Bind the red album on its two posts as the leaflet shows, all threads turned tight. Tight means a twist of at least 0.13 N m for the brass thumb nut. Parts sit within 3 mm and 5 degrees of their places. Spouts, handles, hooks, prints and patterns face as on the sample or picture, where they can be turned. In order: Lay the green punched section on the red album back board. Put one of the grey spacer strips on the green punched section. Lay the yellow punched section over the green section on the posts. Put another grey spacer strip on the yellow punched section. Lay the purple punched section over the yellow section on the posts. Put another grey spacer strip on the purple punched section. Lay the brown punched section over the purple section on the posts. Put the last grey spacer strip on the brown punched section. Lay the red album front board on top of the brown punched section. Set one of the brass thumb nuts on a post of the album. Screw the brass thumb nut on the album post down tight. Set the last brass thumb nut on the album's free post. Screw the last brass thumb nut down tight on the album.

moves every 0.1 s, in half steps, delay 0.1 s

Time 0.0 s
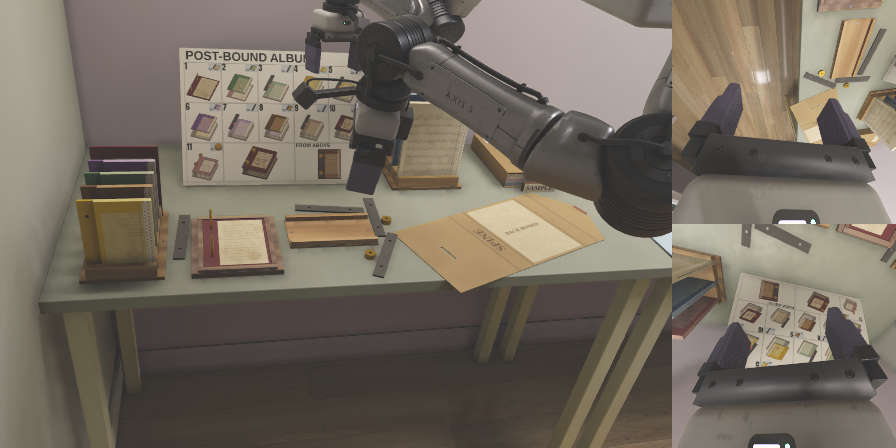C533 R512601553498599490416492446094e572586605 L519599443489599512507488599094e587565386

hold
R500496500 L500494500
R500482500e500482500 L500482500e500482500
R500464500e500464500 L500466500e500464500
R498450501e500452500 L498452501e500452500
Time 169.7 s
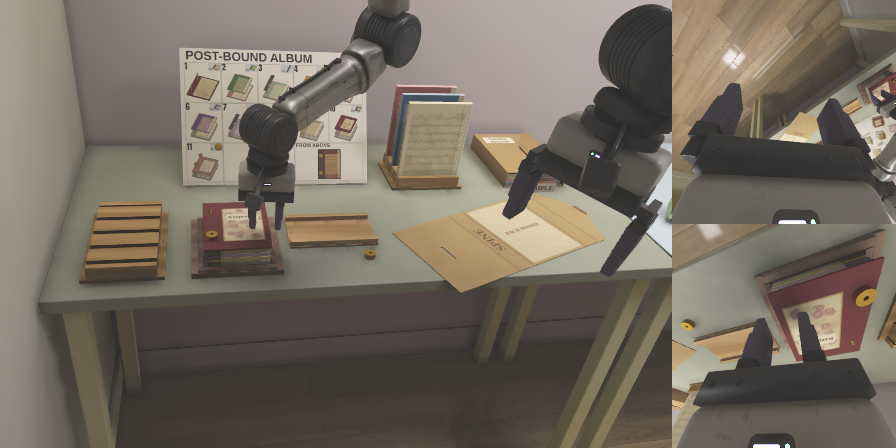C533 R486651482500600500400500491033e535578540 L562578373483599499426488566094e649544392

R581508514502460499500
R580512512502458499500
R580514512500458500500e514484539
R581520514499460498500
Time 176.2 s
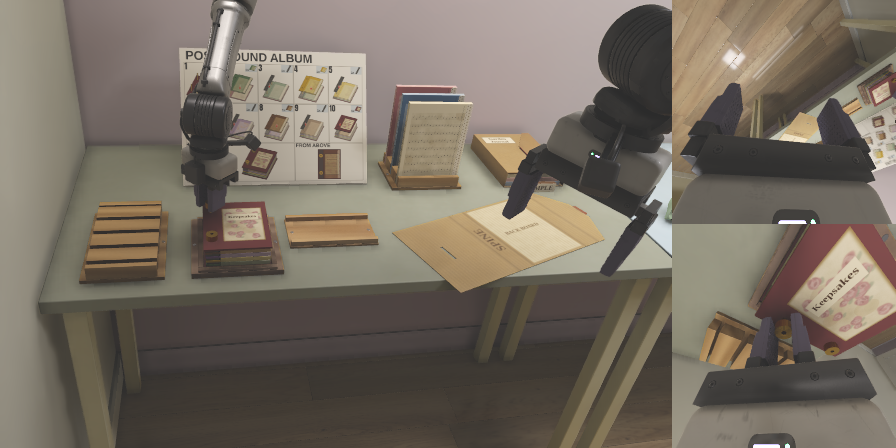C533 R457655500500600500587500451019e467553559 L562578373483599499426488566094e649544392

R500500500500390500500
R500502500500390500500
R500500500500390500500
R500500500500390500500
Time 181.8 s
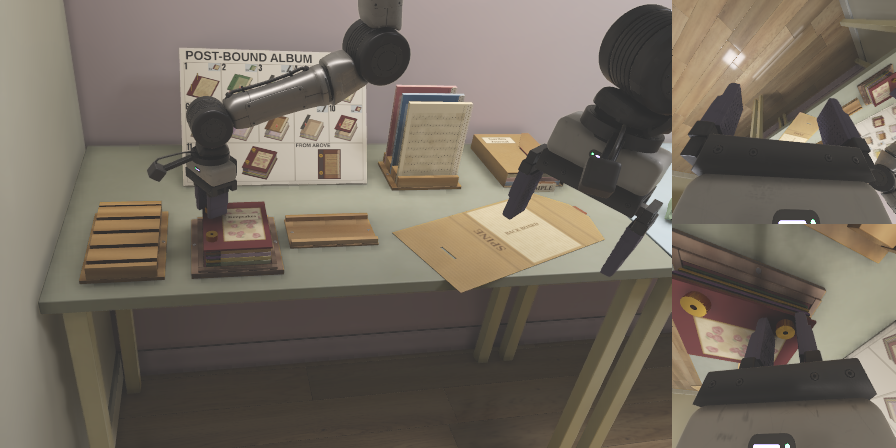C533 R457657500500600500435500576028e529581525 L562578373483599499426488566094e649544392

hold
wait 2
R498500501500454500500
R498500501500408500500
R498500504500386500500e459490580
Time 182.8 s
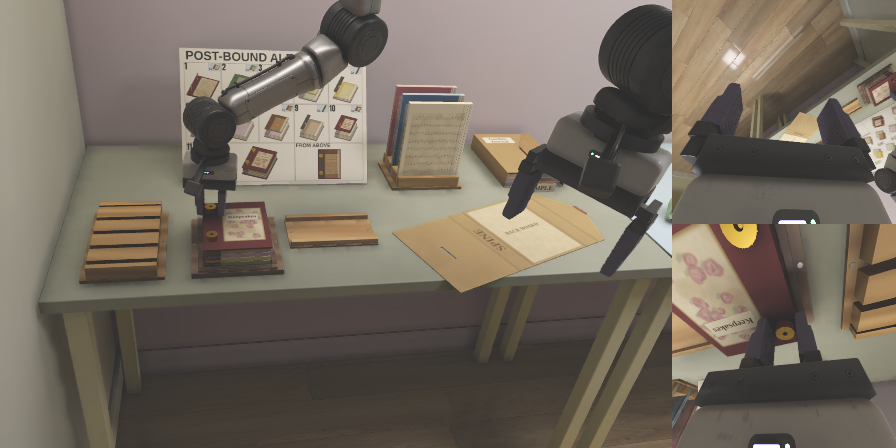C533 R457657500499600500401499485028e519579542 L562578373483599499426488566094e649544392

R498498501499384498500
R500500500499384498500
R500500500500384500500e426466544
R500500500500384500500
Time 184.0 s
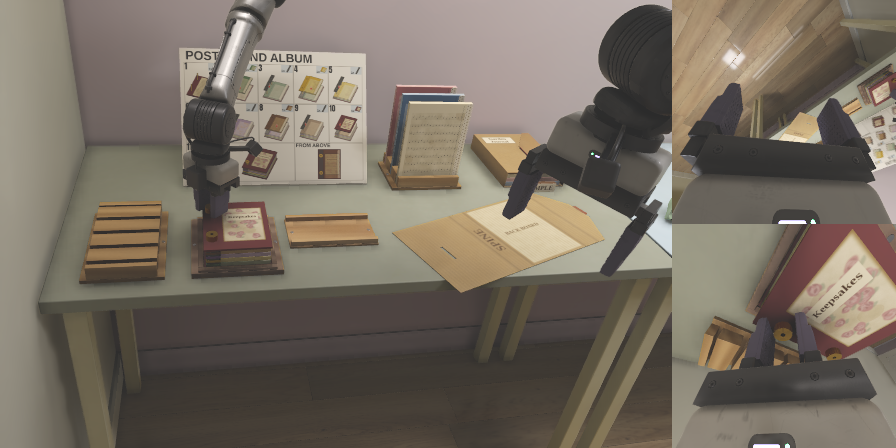C533 R457657501500600500591500460028e474557560 L562578373483599499426488566094e649544392

R499498498499384498500
R499498498499384498500
R500500500500384500500
R500500500500384500500
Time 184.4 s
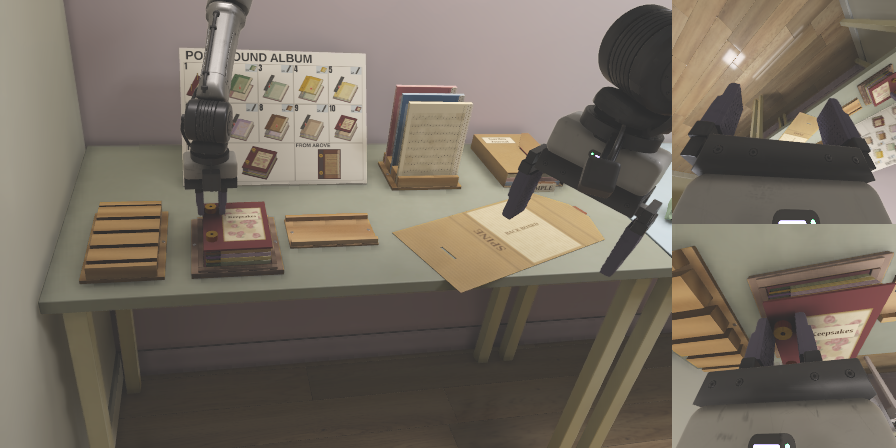C533 R457657500500600500592500540028e463551556 L562578373483599499426488566094e649544392

R500500500502384499500
R500498500502384499500
R500500500500384500500
R500500500499384498500
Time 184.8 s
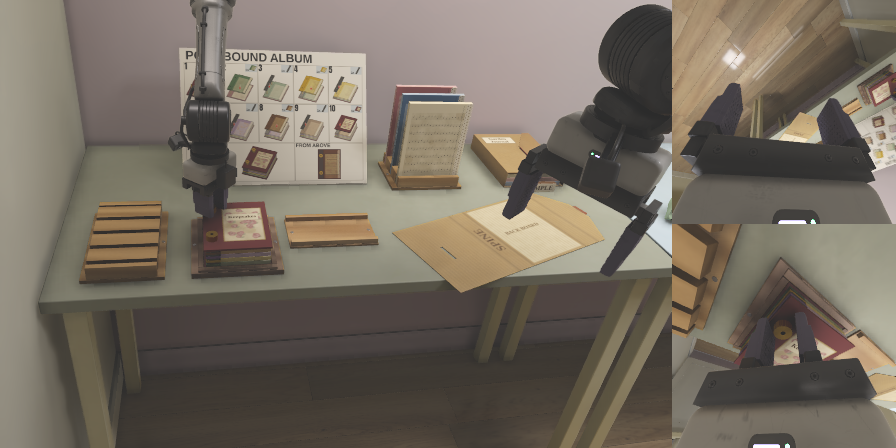C533 R457657501500600500533500594028e456547551 L562578373483599499426488566094e649544392

R499500498499384498500
R499498498500384500500
R501500502500384500500
R501500502502384499500
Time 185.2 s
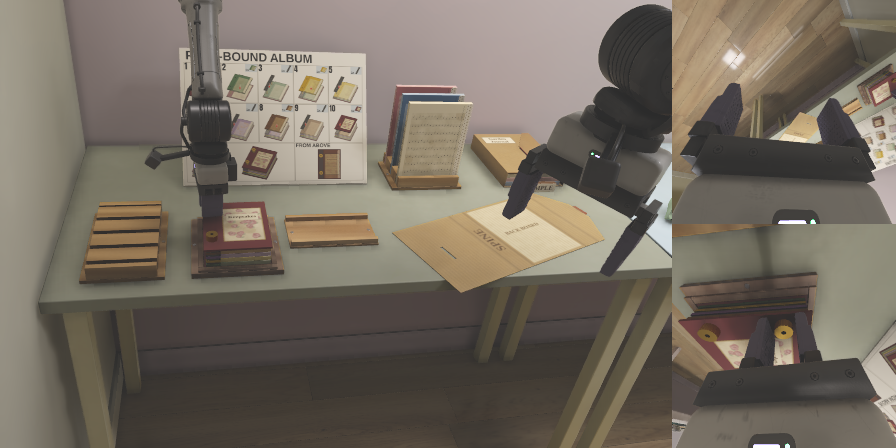C533 R457657501500600500453500588028e450543546 L562578373483599499426488566094e649544392

R500500500502384499500
R499498498500384500500
R500500500499384498488
R500500500500386500500
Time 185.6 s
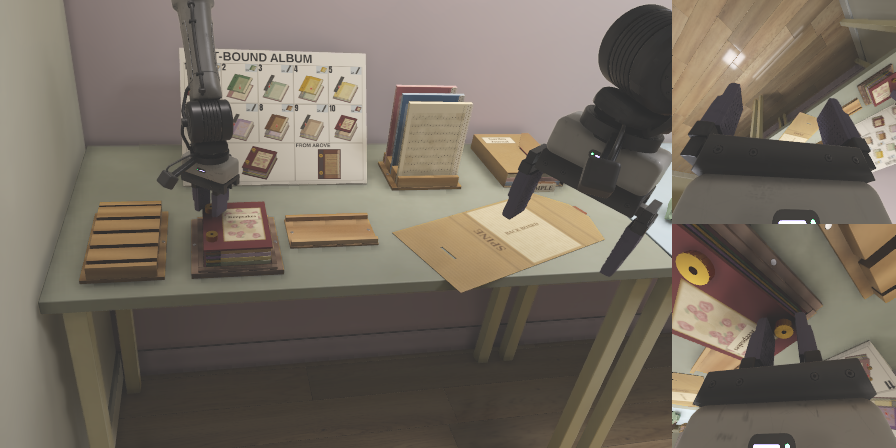C533 R457657501500600500403500526028e446540541 L562578373483599499426488566094e649544392

R500500500500392500500
R500500500500430500500
R502500499500472500500
hold
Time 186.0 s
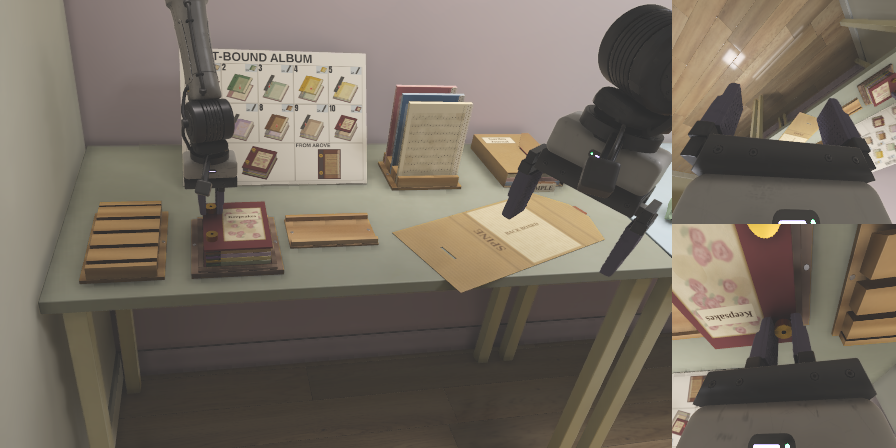C533 R457657501500600500403499476019e444539537 L562578373483599499426488566094e649544392

hold
hold
hold
R502500499499544498504
R502500499499588498500e506506513
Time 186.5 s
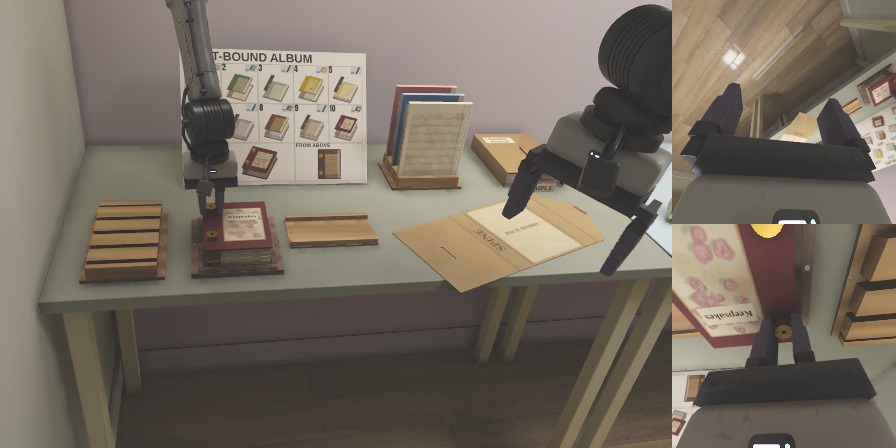C533 R457657501500600500401500485019e445539538 L562578373483599499426488566094e649544392

R502500499500612500500
R502500499500612500500
R502500499500614500500e522516531
R500500500500612500500
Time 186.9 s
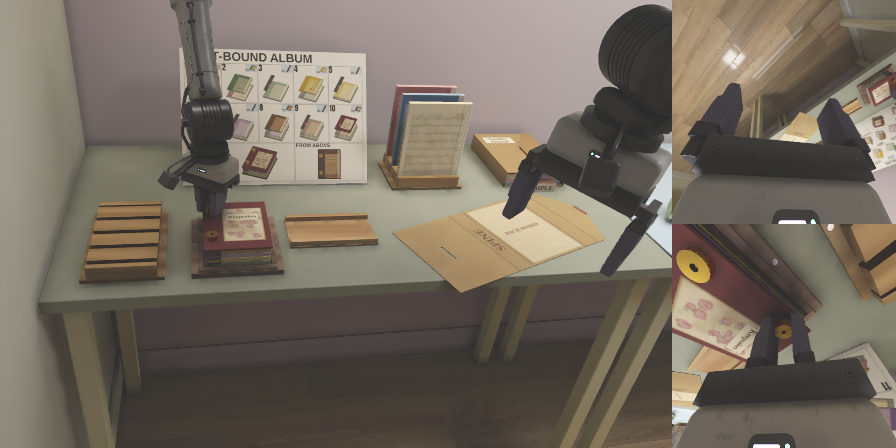C533 R457657500500600500420500560019e448541542 L562578373483599499426488566094e649544392

R500500500500612500500
R500500500500612500500
R500500500500612500500
R500500500500612500500
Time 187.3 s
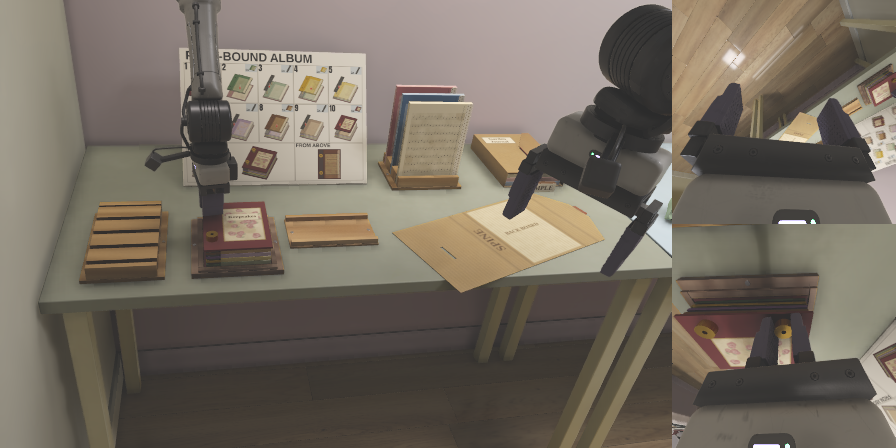C533 R457657500500600500487500599019e452544547 L562578373483599499426488566094e649544392

R498500501500612500500
R498500501500614500500
R499500503501614502500
R501500502501612502500
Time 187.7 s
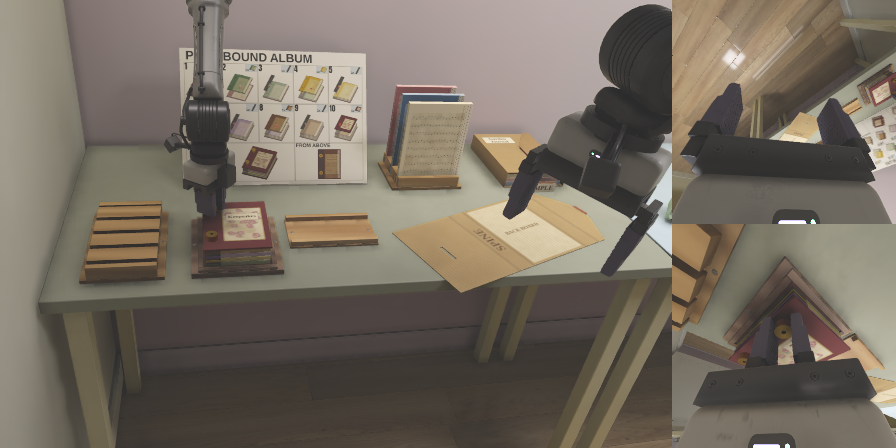C533 R457657500500600500554500584019e455547551 L562578373483599499426488566094e649544392

R500500500500612500500
R501500502500612500500e542526525
R501500502501612502500
R501500502501614502500
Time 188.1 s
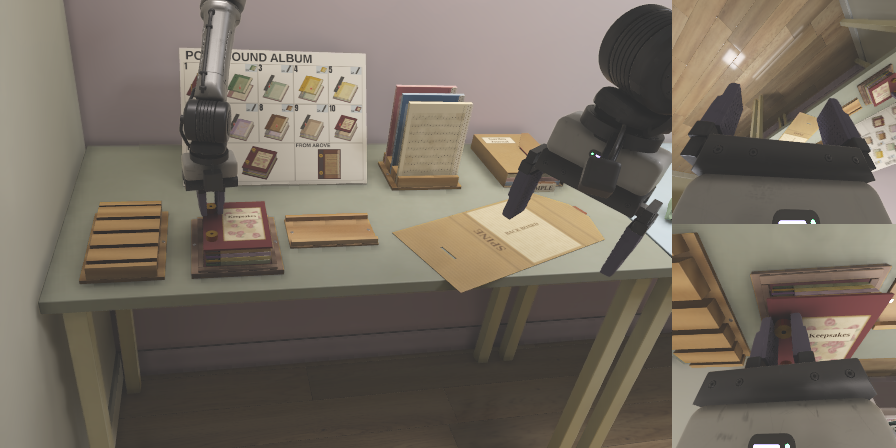C533 R457657500500600500599500511019e465552557 L562578373483599499426488566094e649544392

R501502502500612500500
R503502501500612500500
R503502501500612500500
R503500501501612502500
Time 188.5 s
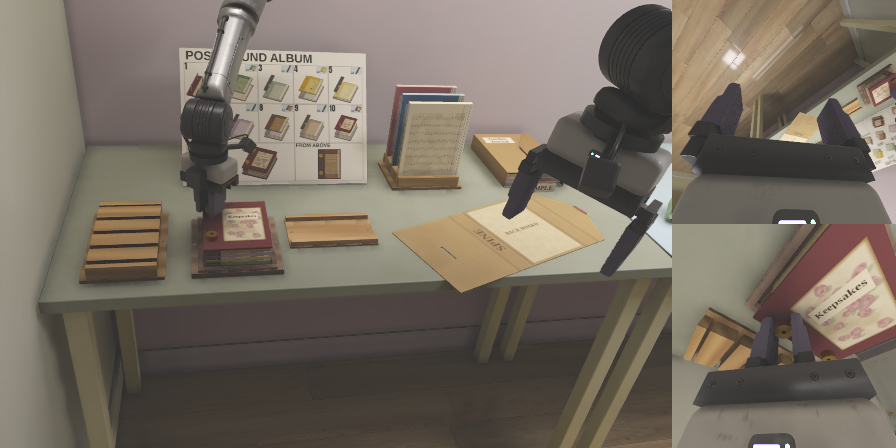C533 R456657500500600500577500436019e475558560 L562578373483599499426488566094e649544392

R504502499501612502500
R504502499500614500500
R504502499500614500500
R504502499500612500500
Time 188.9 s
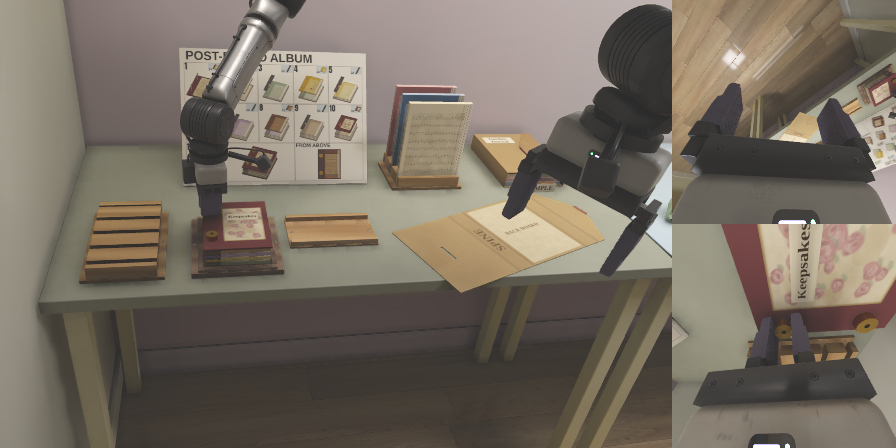C533 R456657501500600500507500400019e489565560 L562578373483599499426488566094e649544392

R504502499500610500500
R505502497500612500500
R505500497500612500500
R505500497500612500500e569532460
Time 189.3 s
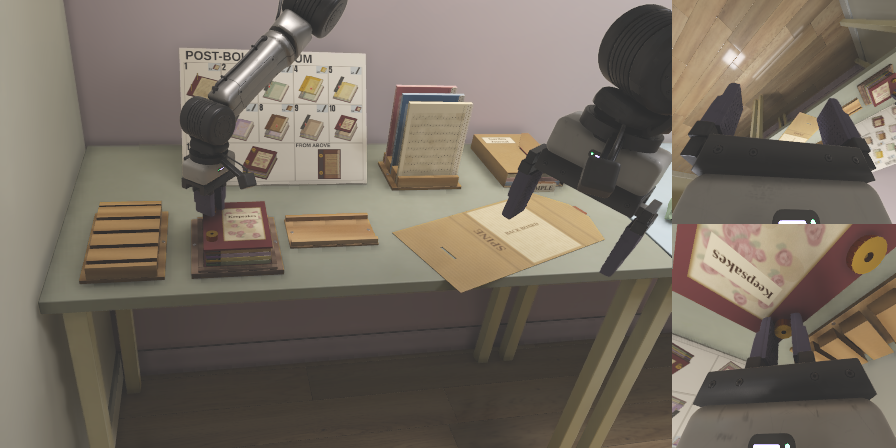C533 R456657501500600500434500425019e504572555 L562578373483599499426488566094e649544392

R505502497500612500500
R504502495500614500500
R504500495500612500500e560524442
R504500495500612500500
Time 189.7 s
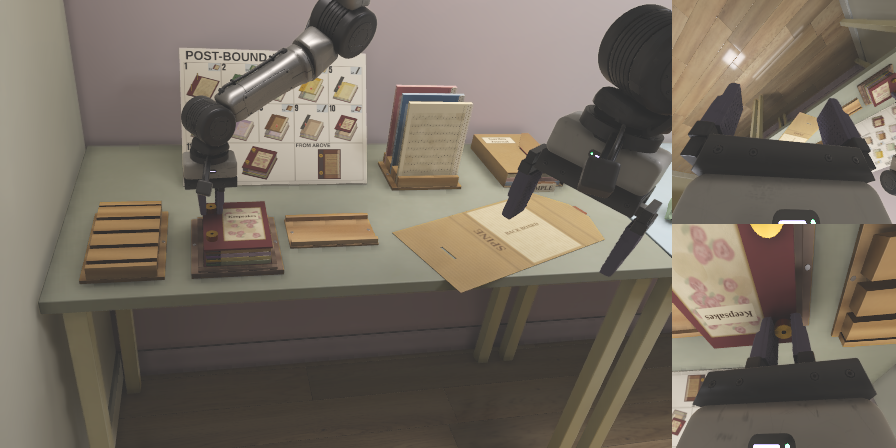C533 R456657501500600500400500495019e517578545 L562578373483599499426488566094e649544392

R502500496500612500500
R502502496500604500510
R502502496500566500509e524508456
R502502496500528500500
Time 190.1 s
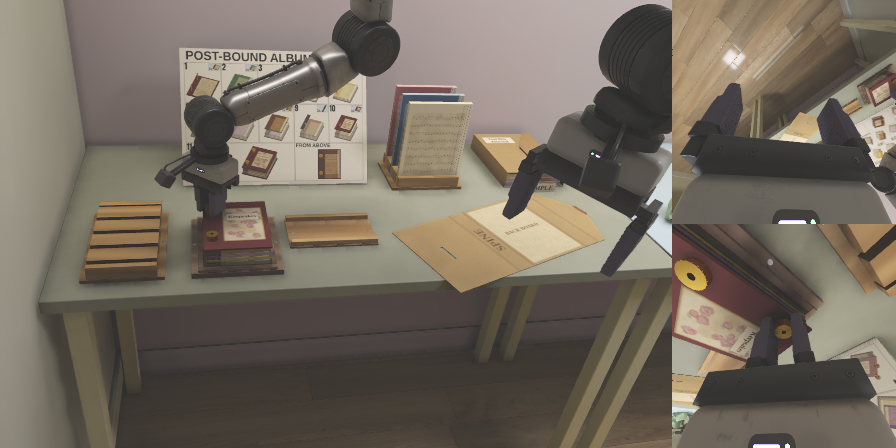C533 R457657501500600500418500557019e525580534 L562578373483599499426488566094e649544392

hold
hold
hold
hold
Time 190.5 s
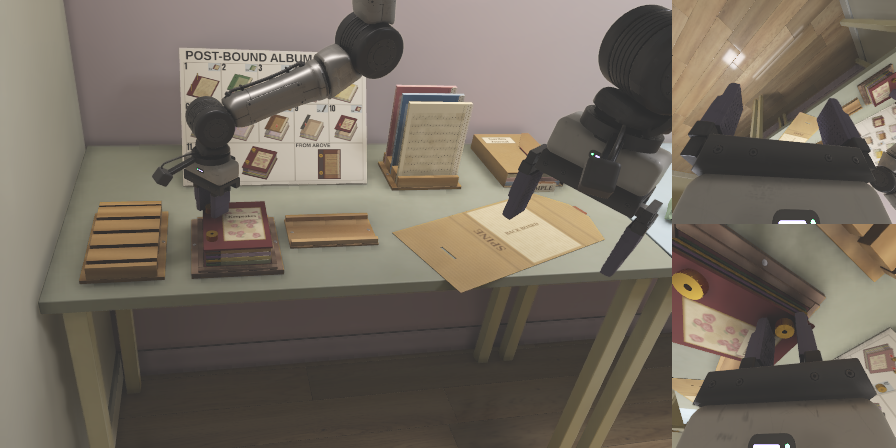C533 R457658501500600500421500561028e526581532 L562578373483599499426488566094e649544392

hold
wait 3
R499498498
hold
hold
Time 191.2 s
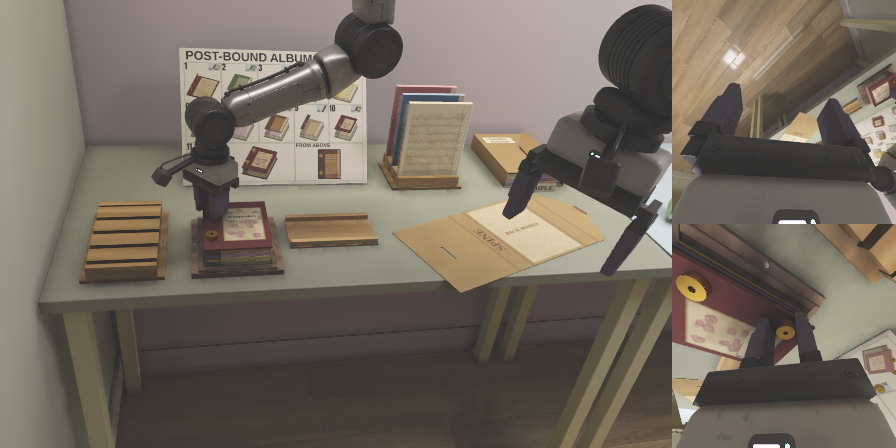C533 R457657500500600500421500561028e526581532 L562578373483599499426488566094e649544392

R499500498
hold
hold
R500500500500454500500
R500500500500410500500
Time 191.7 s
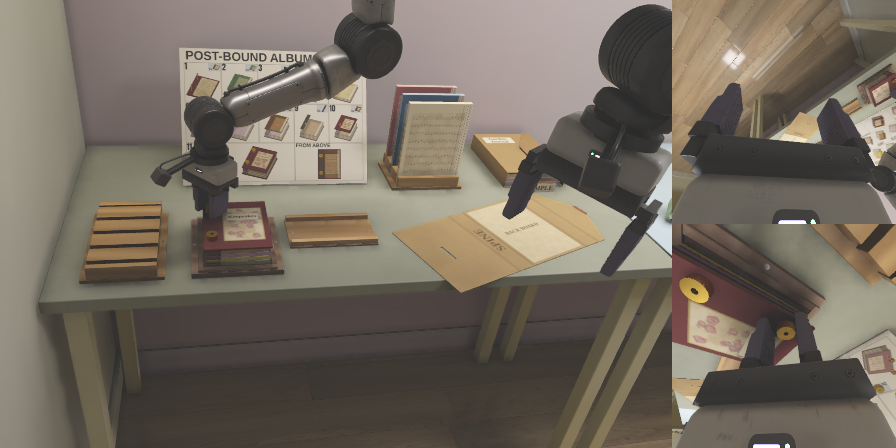C533 R457657500500600500419500559028e525581534 L562578373483599499426488566094e649544392

R498500504500388500500e450484573
R501500502500388500500
R501500502500386500500
R503500501499386498500e436474559
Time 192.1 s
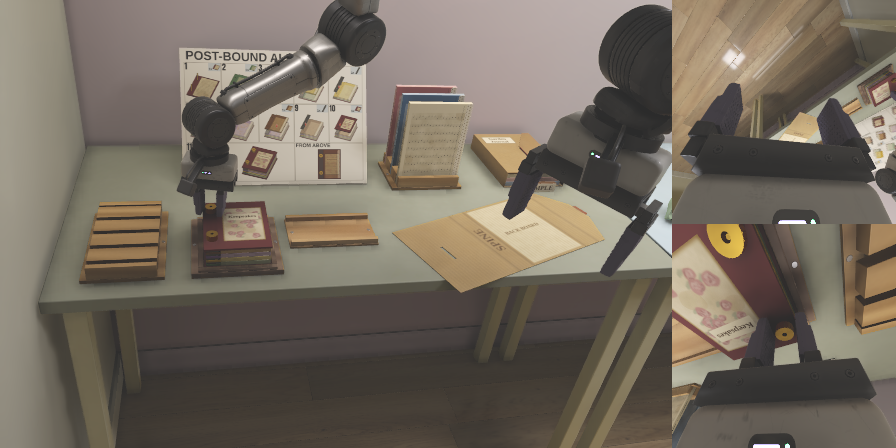C533 R456657500499600500400499495028e517578544 L562578373483599499426488566094e649544392

R500500500499388498500
R498500501499388498500
R500500500500388500500
R498500501500388500500
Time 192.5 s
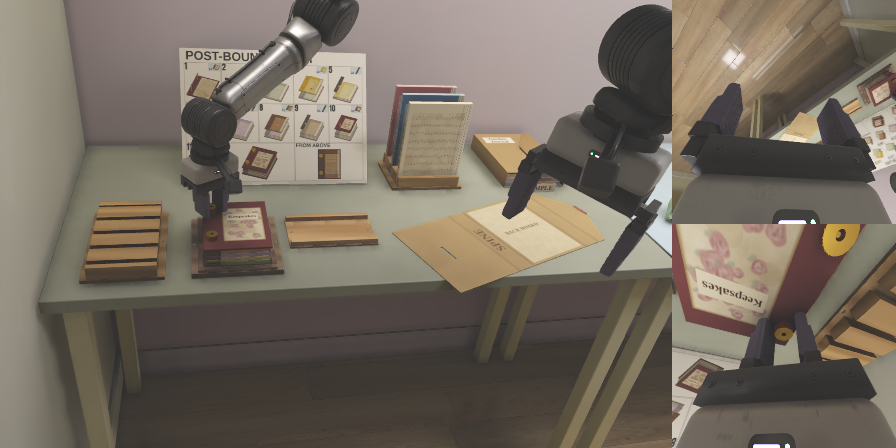C533 R457657500500600500442500419028e500571556 L562578373483599499426488566094e649544392

R501498502500388500500e423464524
R500498500499388498500
R498498501501388497500
R497500499502388499500
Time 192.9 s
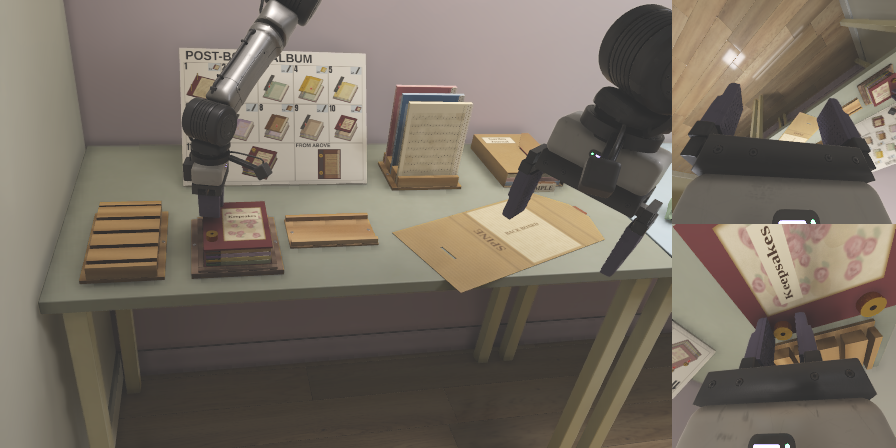C533 R457657500500600500518500402028e485564560 L562578373483599499426488566094e649544392

R499500498500386500500
R500500500499386498500
R500500500499388498500
R499500498500388500500
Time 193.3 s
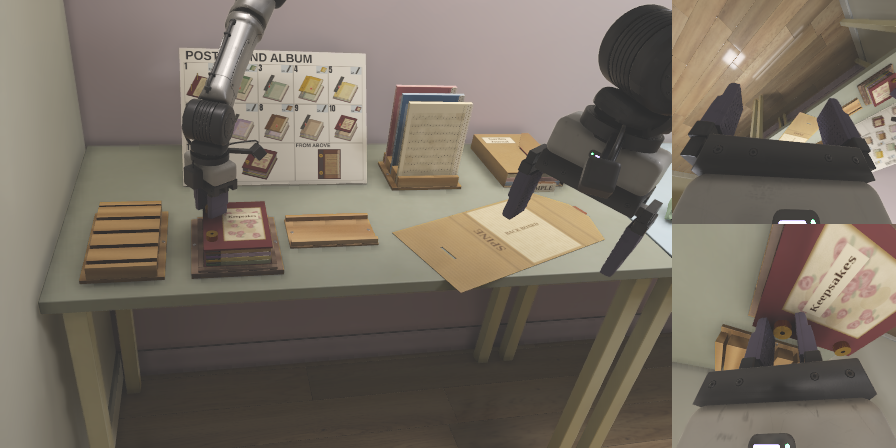C533 R457657500500600500577500437028e475558560 L562578373483599499426488566094e649544392

R500500500500388500500
R500498500500388500500
R500498500499388498500
R500500500501388497500
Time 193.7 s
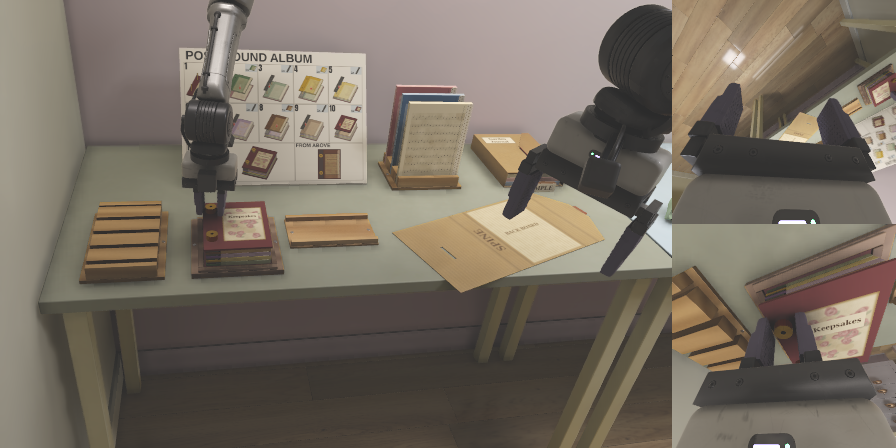C533 R457657500499600500598501521028e463551556 L562578373483599499426488566094e649544392

R500500500502388499500
R499500498500386500500
R500500500500386500500
R500500500500388500500
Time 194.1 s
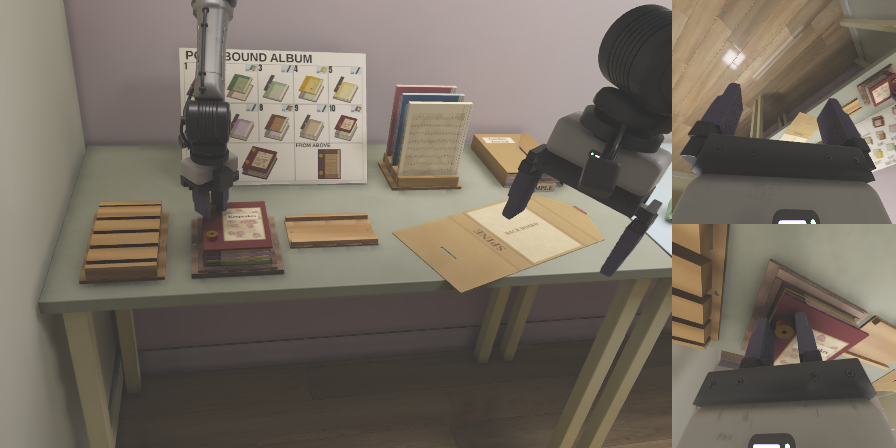C533 R457657500500600500561500579028e457548552 L562578373483599499426488566094e649544392

R500498500500388500500
R500500500499388498500
R500500500502386499500
R500500500502386499500
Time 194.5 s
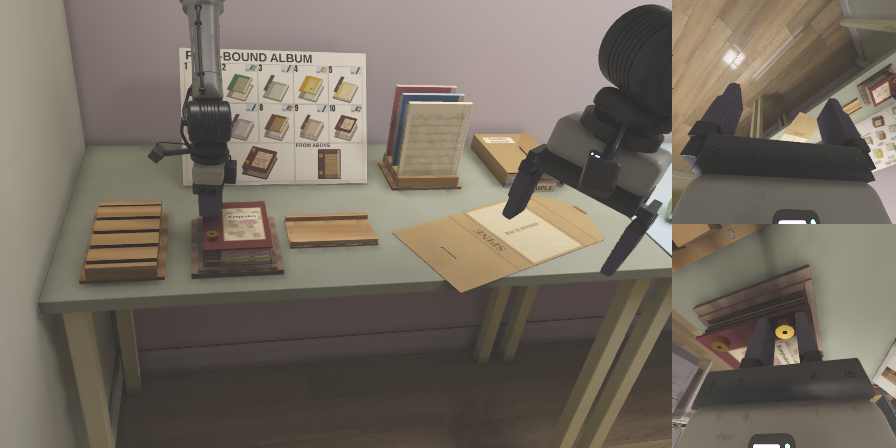C533 R457657500500600500476500597028e451543546 L562578373483599499426488566094e649544392

R501500497500388500500
R498500501499388498500
R500500500500386500500
R500498500500388500488
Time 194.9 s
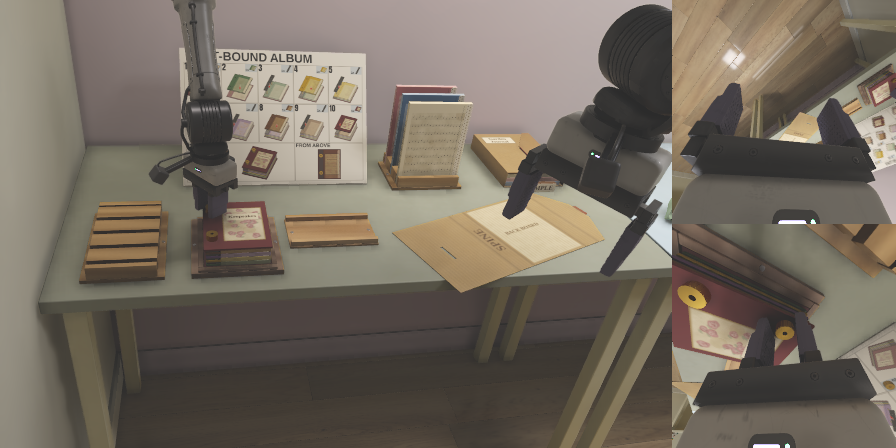C533 R457657500500600500419500559028e448541542 L562578373483599499426488566094e649544392

R502500499500388500500
R500500500502394499500
R500500500502430499500
hold
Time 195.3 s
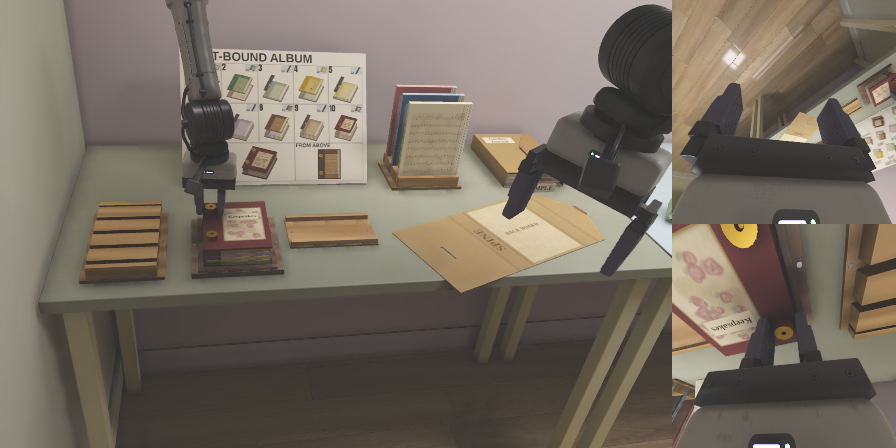C533 R457657500500600500403500477024e444538535 L562578373483599499426488566094e649544392

hold
hold
hold
R500500500500500500500
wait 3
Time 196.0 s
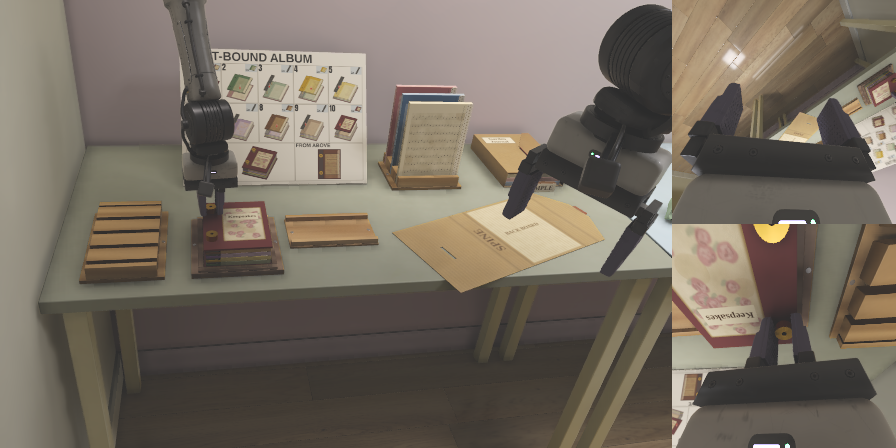C533 R457657500500600500404500472020e444538535 L562578373483599499426488566094e649544392

hold
R501500502
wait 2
R501500502500546500504
R501500502500592500500e508506516
R501500502500612500500
R501500502500612500500
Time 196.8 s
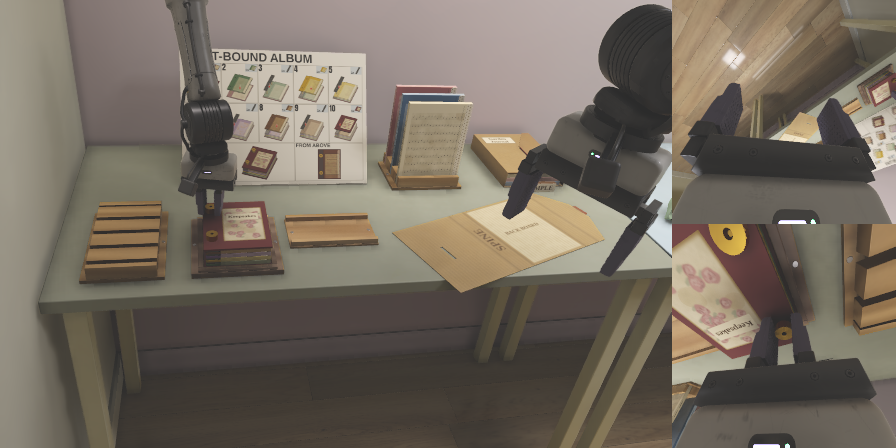C533 R456657500500600500402500522019e445539538 L562578373483599499426488566094e649544392

R501500502498614501500e520516535
R501500502498616501500
R503502501500616500500
R503502501500616500500
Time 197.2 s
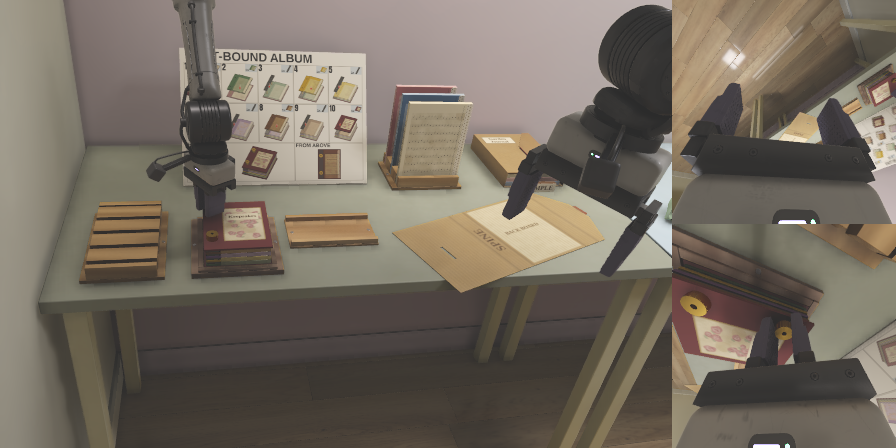C533 R456657500500600500449500586019e449542544 L562578373483599499426488566094e649544392

R503500501500616500500
R504500499500618500500
R504502499500616500500
R504502499500616500500
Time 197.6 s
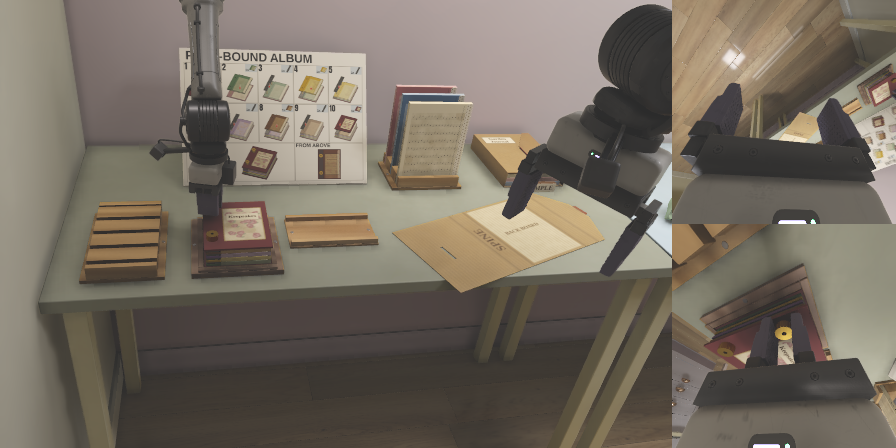C533 R456657501500600500528500596019e453545549 L562578373483599499426488566094e649544392

R503502498500618500500
R503502498500618500500
R503502498500616500500
R503502498500616500500
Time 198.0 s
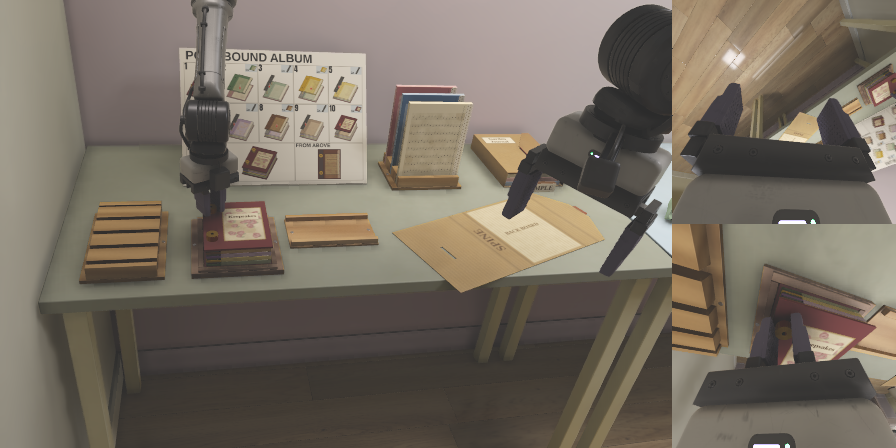C533 R456657501500600500589500545019e459549554 L562578373483599499426488566094e649544392

R502502496500618500500
R502502496500618500500e550532522
R502502496500616500500
R502502496500616500500
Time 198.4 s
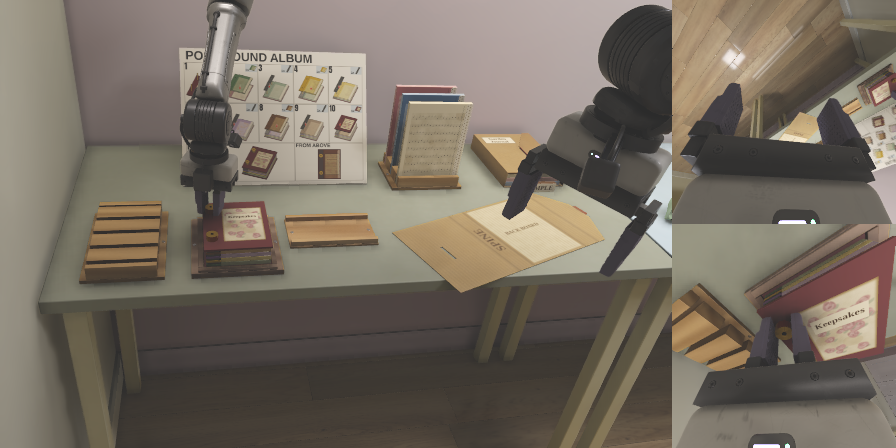C533 R457657501500600500594500465019e469555559 L562578373483599499426488566094e649544392

R501502497500618500500
R501502497501616502500
R502502499501616502500
R502502499501616502500
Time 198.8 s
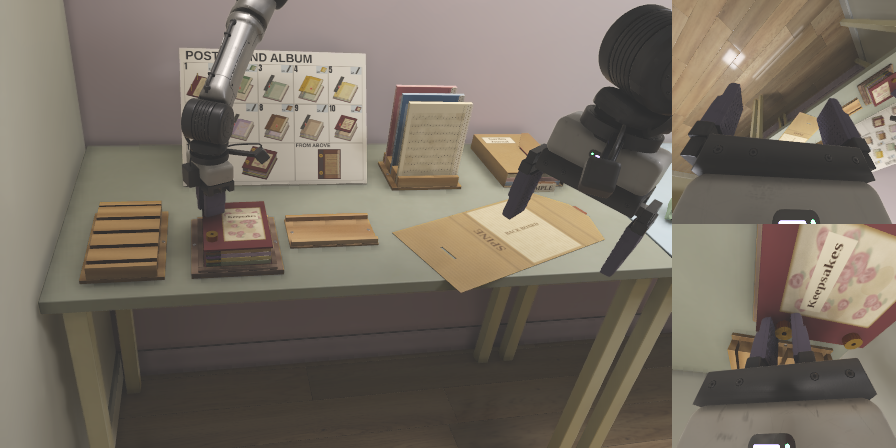C533 R457657500500600500547500412019e478560560 L562578373483599499426488566094e649544392

R502502499501618502500
R500502500501618502500
R500502500500616500500
R500502500500616500500
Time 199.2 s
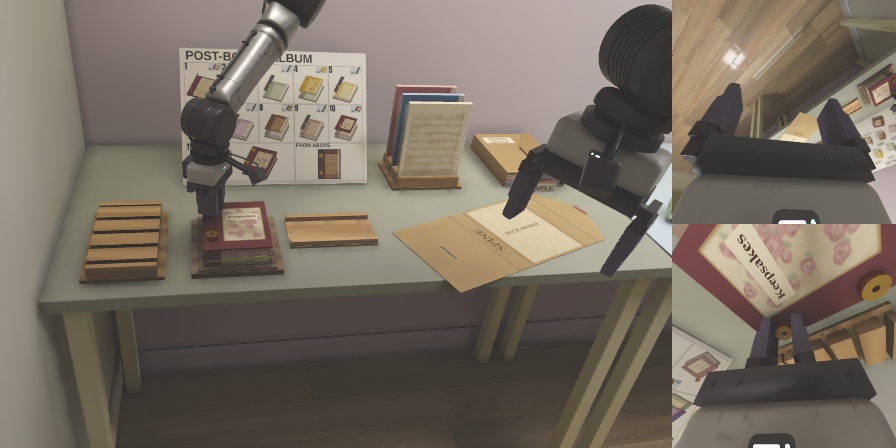C533 R457657500500600500458500409019e496569558 L562578373483599499426488566094e649544392

R502502499500616500500
R502502499500616500500
R502502499500616500500e568528451
R503502501500618500500
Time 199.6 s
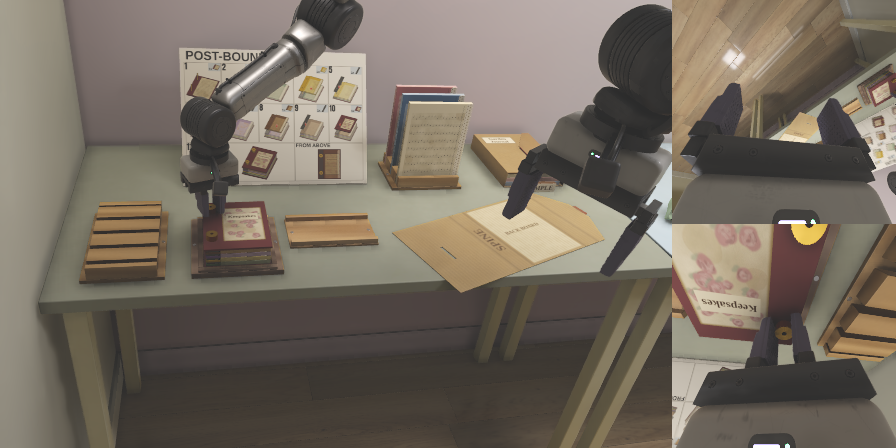C533 R456657500500600500405500469019e511576550 L562578373483599499426488566094e649544392

R503502501501616502500
R503502501501616502500e557520434
R502502499500616500500
R502502499500612500510e559518397
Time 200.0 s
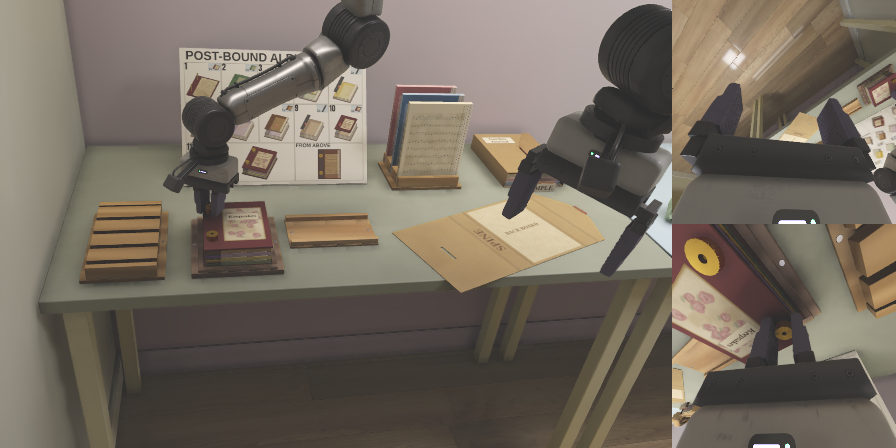C533 R456657500500600500413500549019e523580537 L562578373483599499426488566094e649544392

R504502499500576500508e546512410
hold
hold
hold
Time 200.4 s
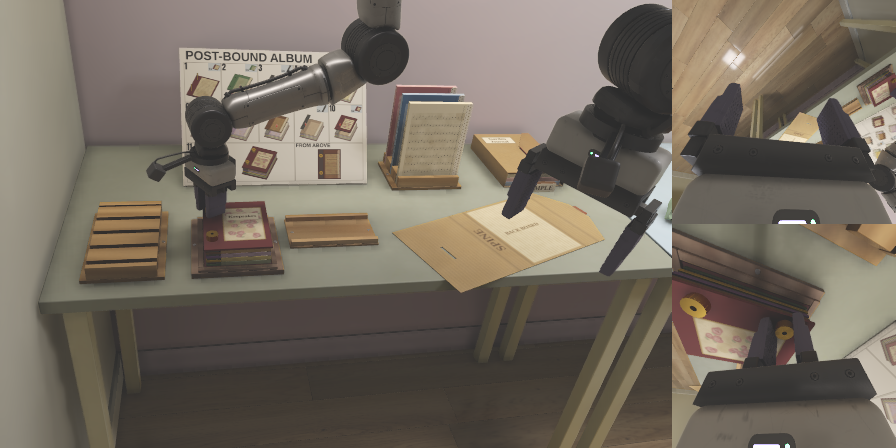C533 R457658501500600500434500575027e529581526 L562578373483599499426488566094e649544392

hold
R497498499500500500500
hold
hold
hold
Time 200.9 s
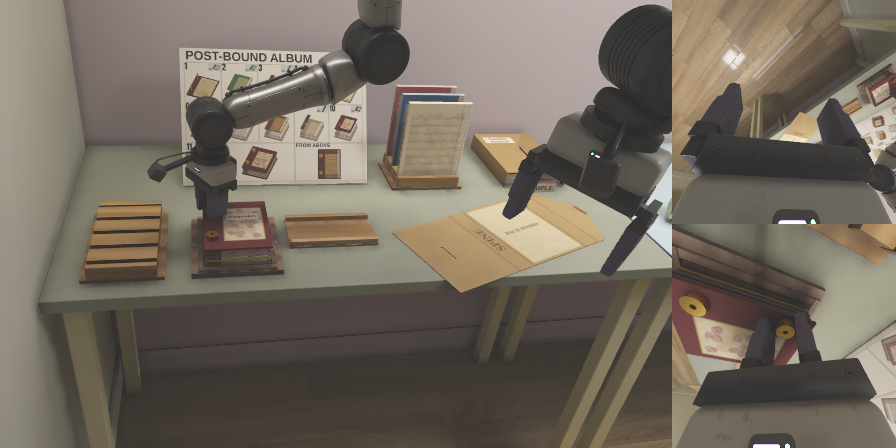C533 R457658501500600500434500575027e528581526 L562578373483599499426488566094e649544392

R499500498500454500500
R499500498500408500500
R499500503500386500500
R501500502500384500500e455486577
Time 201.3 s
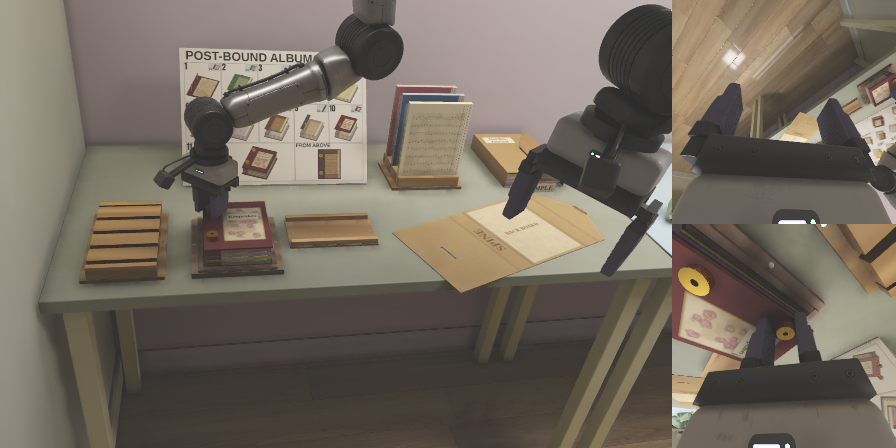C533 R456658500500600500410500543027e526581531 L562578373483599499426488566094e649544392

R502500499500384500500
R499500503500384500500
R500500500499384498500e436476563
R500500500499384498500
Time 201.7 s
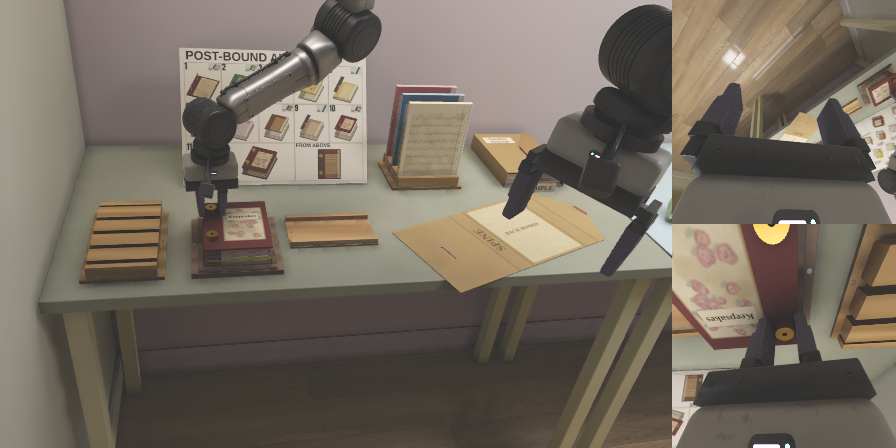C533 R457658500500600501411500454027e513576548 L562578373483599499426488566094e649544392

R498500501499386498500
R500500500499386498500
R500500500500386500500
R500498500500384500500
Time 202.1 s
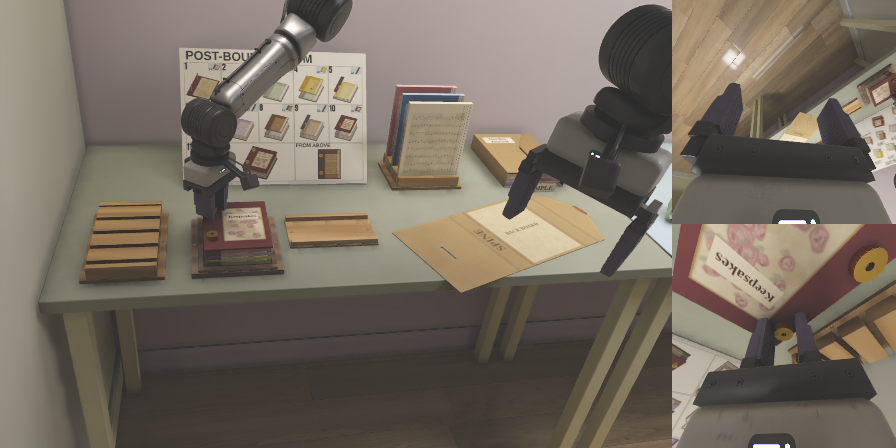C533 R457658500500600500463500407027e502572555 L562578373483599499426488566094e649544392

R500498500499384498500
R498500501499386498500e420460516
R498500501499386498500
R500500500500384500500
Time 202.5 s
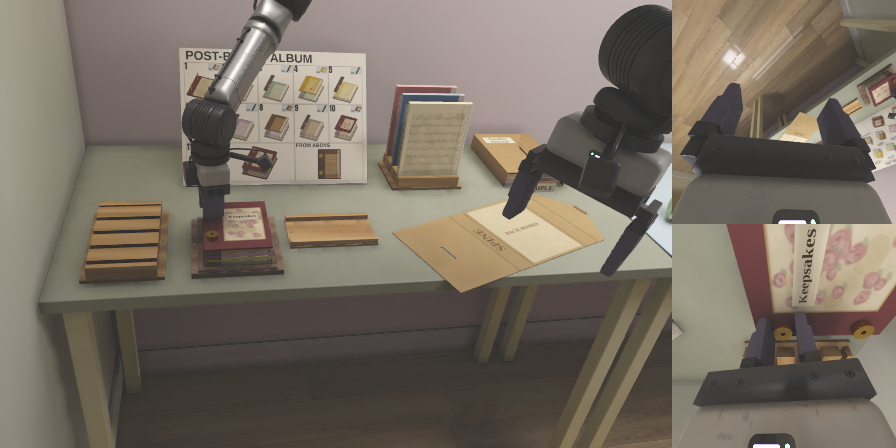C533 R457658501500600500552500415027e483563561 L562578373483599499426488566094e649544392

R499498498500384500500
R499500498500386500500
R498500501502386499500
R500500500502386499500
